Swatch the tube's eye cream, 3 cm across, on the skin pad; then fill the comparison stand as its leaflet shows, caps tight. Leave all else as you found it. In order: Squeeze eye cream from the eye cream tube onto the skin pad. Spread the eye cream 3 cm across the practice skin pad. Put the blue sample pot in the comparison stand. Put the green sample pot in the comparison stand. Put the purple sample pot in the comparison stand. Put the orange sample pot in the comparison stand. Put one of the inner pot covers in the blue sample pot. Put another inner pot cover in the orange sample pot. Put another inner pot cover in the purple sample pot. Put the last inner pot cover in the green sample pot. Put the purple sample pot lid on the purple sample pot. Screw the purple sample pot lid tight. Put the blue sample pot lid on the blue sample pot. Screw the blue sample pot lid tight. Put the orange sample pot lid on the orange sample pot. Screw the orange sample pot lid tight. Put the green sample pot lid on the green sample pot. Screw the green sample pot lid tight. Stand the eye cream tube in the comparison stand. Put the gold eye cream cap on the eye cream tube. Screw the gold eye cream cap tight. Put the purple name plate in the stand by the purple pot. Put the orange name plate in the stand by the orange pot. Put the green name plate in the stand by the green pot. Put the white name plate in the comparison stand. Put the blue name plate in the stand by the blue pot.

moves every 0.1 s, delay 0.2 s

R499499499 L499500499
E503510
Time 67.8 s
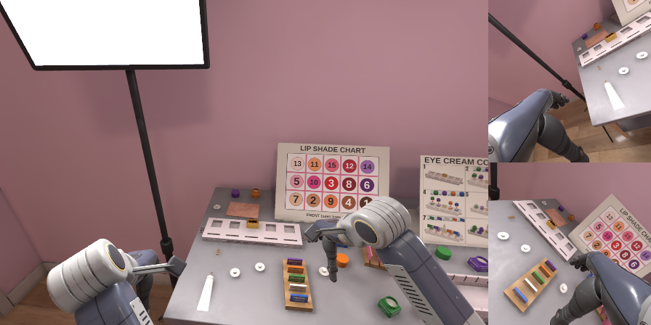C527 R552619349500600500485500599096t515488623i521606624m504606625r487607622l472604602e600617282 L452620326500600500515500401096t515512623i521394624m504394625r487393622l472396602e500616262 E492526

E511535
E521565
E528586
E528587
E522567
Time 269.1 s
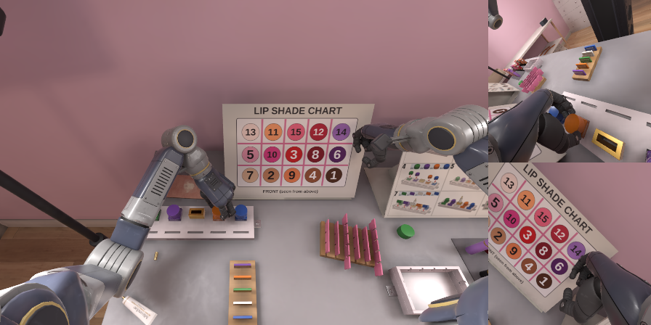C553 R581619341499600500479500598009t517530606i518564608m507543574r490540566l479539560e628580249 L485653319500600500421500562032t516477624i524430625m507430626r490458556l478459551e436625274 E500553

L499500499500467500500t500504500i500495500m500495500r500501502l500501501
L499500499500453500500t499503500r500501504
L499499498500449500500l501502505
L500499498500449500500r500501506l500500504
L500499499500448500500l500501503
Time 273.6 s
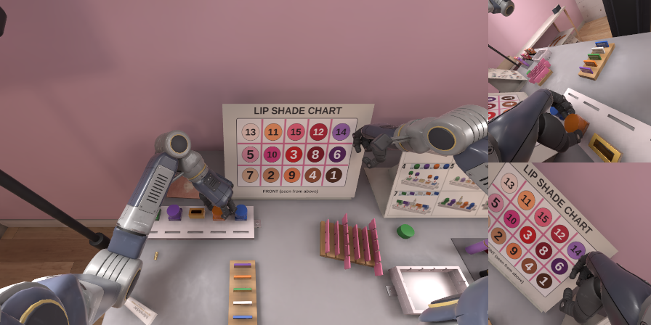C553 R581619341499600500479500598009t517530606i518564608m507543574r490540566l479539560e628580250 L485653319500600500412500547029t520476624i523431625m505432625r489457556l478458551e437628269 E500553

Rt501473518i502529517m498525543 Lt490484496
Rt500467513i506535510m499549546
Rt498471504i505523503m501558530
Rt497483499i504509500m502534510
Rt498492498i502504499m502520500
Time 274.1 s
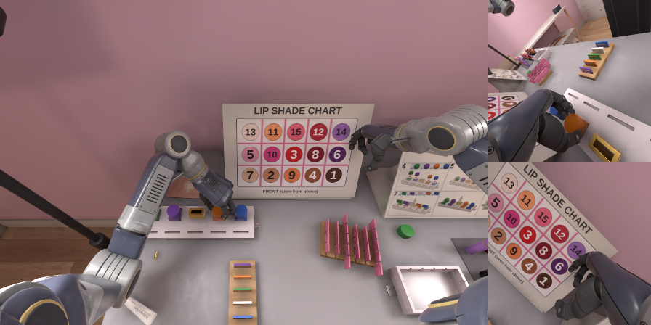C553 R581619341499600500479500598072t518500625i521599626m504576622r490540566l479539560e628580250 L485653319500600500412500547030t517476624i523431625m505431625r489457556l478458551e437628269 E500553

hold
hold
hold
Rt500499500
hold
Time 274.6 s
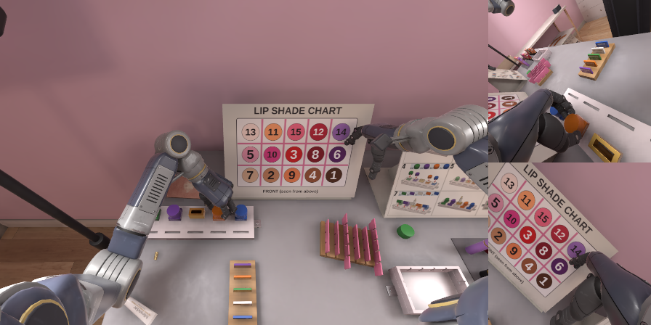C553 R581619341499600500479500598096t515489623i524606624m507606625r490540566l479539560e628580250 L485653319500600500412500547030t517476624i523431625m505431625r489457556l478458551e437628269 E500553

hold
R502499492t500507502i500498501m500498500e502497492 Lt494487496i500507499m501506498
R506499483500499500500t500516501i500489501m500489500 L499499499500500500500t497494499i500503500m501503500
R510499473500497500500t500516501i500489501m500488500 Lt500501500i500499500m500499500
R513499464500496500500t500511500i500488500m500488500 L499499499500501500500t500502500i499498500m500498500
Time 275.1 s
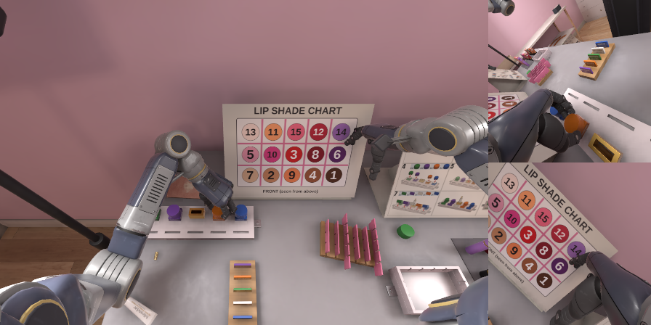C553 R582619339499600500479500598096t515491624i524605625m507605625r490540566l479539560e629580246 L485653319500600500412500547030t517476624i524431625m506431625r489457556l478458551e437628269 E500553

R518499457500495499500t500511500i500489500m500488500e496502449 Lt500503500i500497500m499497500
R520500456500493500500t500512500i500488500m500488500e492500446 Lt500504500i500496500m500496500
R515500469500495500500t500506500i500488500m500488500e492501463 Lt499504500i500496500m500495500r500501504l500501503
R509499484500497500500t500504500i500496500m500495500 L499499499
R506499491499498500500t500503500i500495500m500495500 Lt498502500m501498500r500502507l501502506
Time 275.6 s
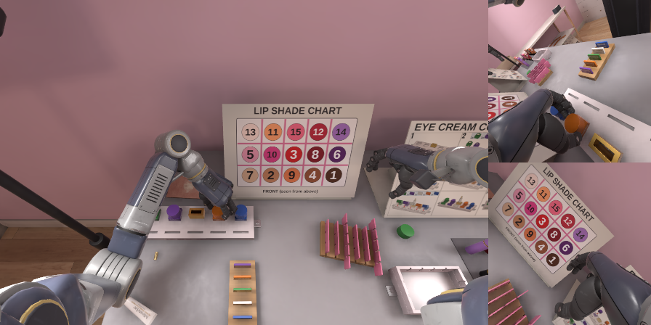C553 R591619319500600501470499596057t515512625i523584626m507585625r490540566l479539560e625581221 L484653319500600500412500547038t517480625i524426625m505427626r489457556l478458551e437628270 E500553

R506500492499498500500i500499500m500499500 Ll500501503
R505499492500498500500t500501500i500497500m500497500 L500499499t499500500r500499503l500500503
R504496494501497499500t500502500i500498500e487533502 Lr500500502l500500502
R505496494t500507499i500496499m500495499r500500498l500500498e471571515 L499499499500501501500r500500502
R507501490499499500500t499500500i501500500m500499500r500501500l501500500e462575520 Lr500501503
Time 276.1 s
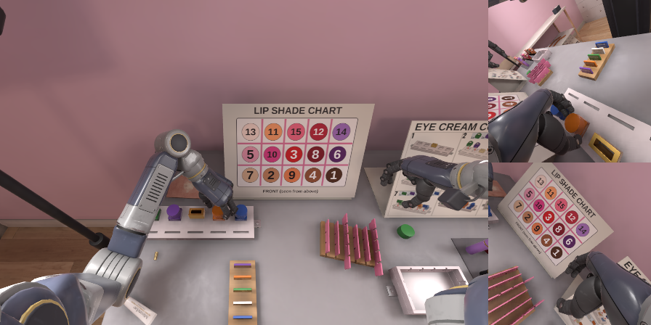C553 R595619314500600500466500594048t515515625i523578626m506579625r490540566l479539560e622587217 L485652319500600500412500548043t515482625i523424625m506424626r490459563l478460557e437627270 E500553

R507504488i500501500m500501500l500500501e472545512 L499499500r500500501l501500501
R505502489499499500500r500500501l500500501e487517502 Lr500501501
R515502484499497500500e488512498 L499496498
R531506476500494500500e478522503 L499493498l500501501
R536519478500491500500e475526507 L500489499501501500500e494496506
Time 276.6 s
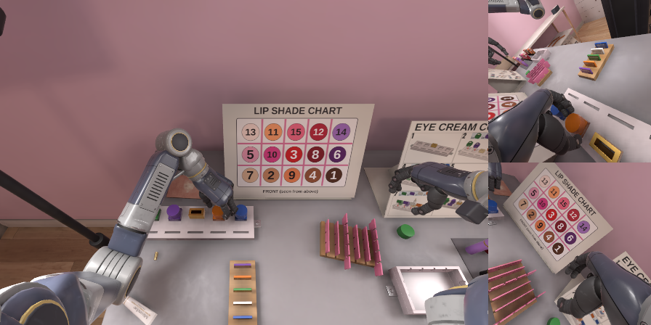C553 R601620308500600500463500593047t515516625i523578625m507578625r490540566l479539560e608610221 L484652319499600500412500548043t515482625i523424625m506424626r490460566l479460559e437627270 E500553

R532534488499491500500e480519508 L500483500501502500500e489492511
R526543499499492499500e483516512 L499481500500502500500e489491512
R520547506500492499500e483517519 L499485499e492493510
R515545509500493499500e484516521 L499490499e495496506
R511539509500495499500e488510518
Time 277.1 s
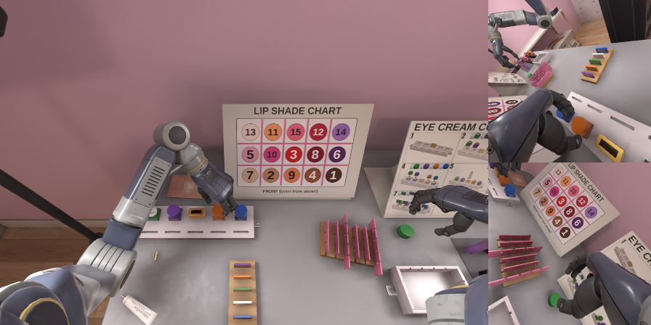C553 R616636303499600500450499586047t515516625i523578625m507578625r490540566l479539560e596622227 L485645319499600500414499551043t515482625i523424625m506424626r490460566l478461560e432624275 E500553

R508529507500497499500e494505510
R505520504500498499500 L499500499500501499500
R503511502
L499499499500500500500
hold
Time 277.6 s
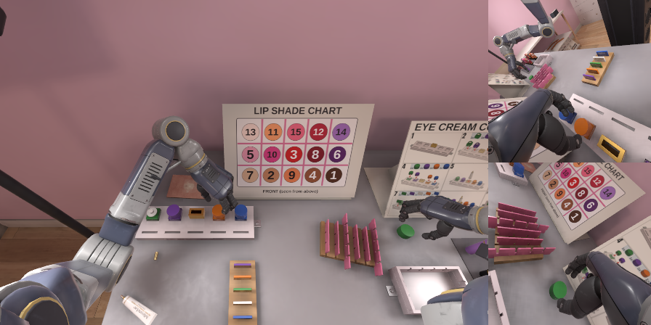C553 R622653307500600500443500582047t515516625i523578625m507578625r490540566l479539560e593625232 L485643319500600500414500551043t515482625i523424625m506424626r490460566l478461560e432623276 E500553

R499499499 L499500499
hold
R499502499
R499506499
R499510499e491505506
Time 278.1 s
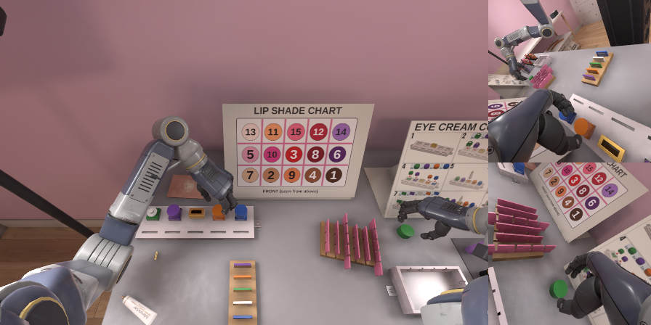C553 R622654308500600500443500582047t515516625i523578625m507578625r490540566l479539560e593625232 L484643319499600500414500551043t515482625i523424625m506424626r490460566l478461560e432623276 E500553

R499512499t500502500i500499500m500499500e490506507
R499512499t501504500
R499510499t501509499i500496500m500496499r500500498l500500498
R499505499t500504500i500498500m500498500r500501500l501500500
R500501499t500499500r500500501
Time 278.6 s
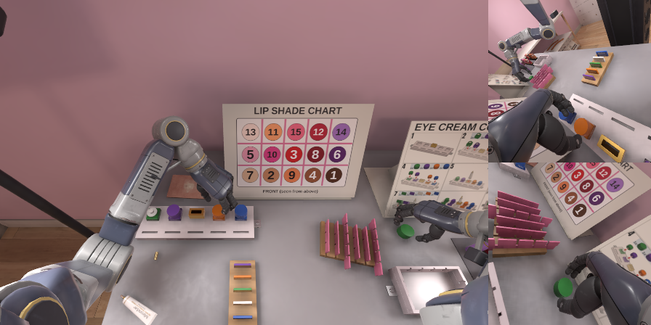C553 R622660307500600500443500582044t515518625i523577625m506577625r490540566l479539560e589627234 L484643319500600500414500551043t515482625i523424625m506424626r490460566l478461560e432623276 E500553

Rt500499500i500499500r500500501l500500501
Rt500504500i500495500m500495500
Rt500504500
Rt500504500i500495500m500495500
Rt500499500i501500500m500495500
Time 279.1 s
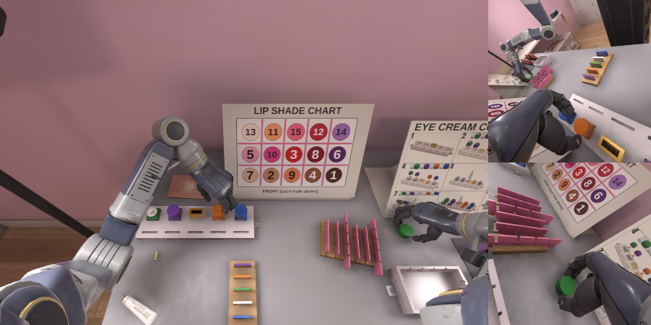C553 R622661307500600500443500582035t515522624i523572625m506573625r490540566l478539560e589627234 L484643319500600500414500551043t515482625i523424625m506424626r490460566l478461560e432623276 E500553

Rt500505499i500498499m500499499
Rt501511498i499496499m500497499r500500497l501500498
Rt501515497i499494499m500496498
Rt501511498i499495499r500500497l501501497
Ri500494499r500500497l501500497
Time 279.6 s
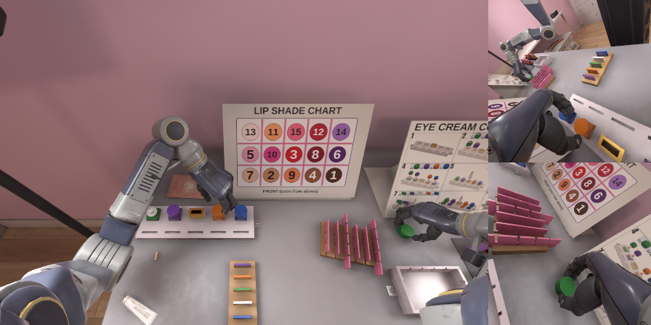C553 R622661307500600500443500582032t515524624i524570625m507571625r490540565l479539559e589627234 L484643319500600500414500551043t515482625i523424625m506424626r490460566l478461560e432623276 E500553

Rt500510498m500494499r500500497
Rt500511498r500500497l500500498
Ri499494499r500500497l500500498
Rt501512497m499494498l500500498
R499498499i499494499r500501497l500501498 L498495499500499500500
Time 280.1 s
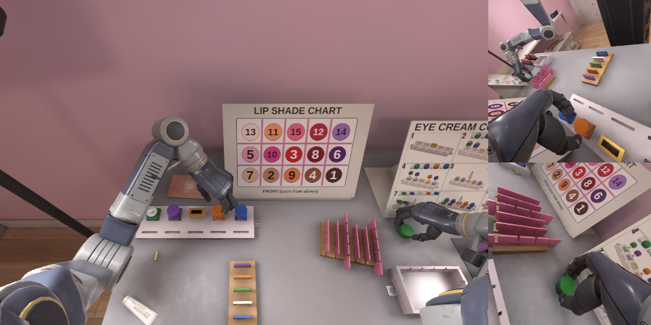C553 R622661307500600500443500582031t515524624i524570625m507571625r490540560l479540555e589627234 L484643319500600500414500551043t515482625i523424625m506424626r490460566l478461560e432623276 E500553

R499495499t502513497l500501498 L497489499500496500500e491495503
R497489500500499500500i499493499 L496482499500493500500e486492504
R494481501500497500500m500494498r499501499l500501499 L495477499500490500500e485492504
R490473502500495500500t501514497i499493498l500501499 L494474499500487500500e483491504
R484466504500493500500 L494473499500485500500e480490504
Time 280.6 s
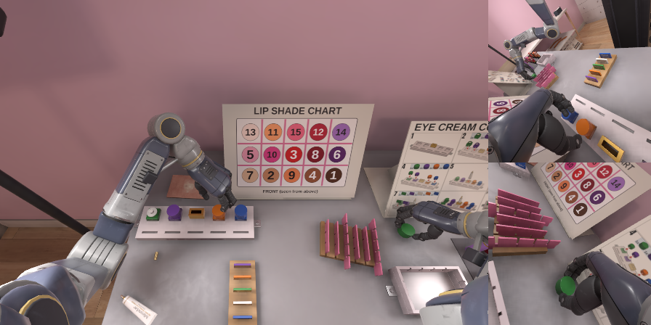C553 R621658308500600500442500582031t515525624i524570626m506570625r490541557l479540552e591626234 L483637319499600500410499544043t515482625i523424625m506424626r490460566l478461560e427621277 E500553

R475466508500490500500r500502499 L493473499500484499500e479489502
R466471511500487500500t501515496i499492498m500493498 L492474499500483499500e481489501
R458479513500486500500 L490475500500483500500e482489500
R454487514500485500500 L489477499500483500500e481488499
R453493515500485501500 L487478499500483500500e479487498
